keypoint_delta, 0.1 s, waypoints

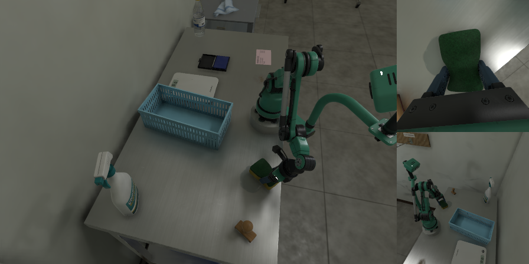R 205 738 368, -33 91 26, 75 9 65, 50. Camera 763, -4 80 60, 100 5 0

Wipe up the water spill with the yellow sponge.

R461501467504501509503501497
